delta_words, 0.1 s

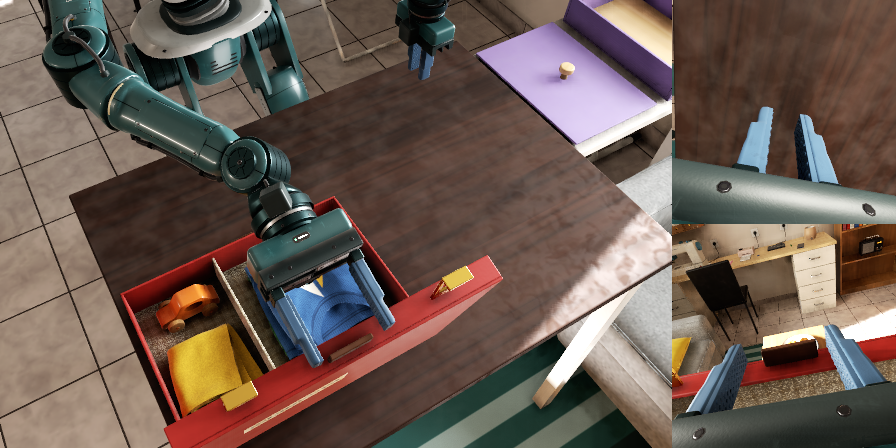R 13 573 280, 48 24 -84, -87 -1 -50, 72. L 157 785 937, 0 100 0, 53 0 -85, 22. Base. Camera 924, 0 81 59, 100 0 0

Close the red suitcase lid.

R right 1 near 2 tipaway 0 L right 0 B500500500
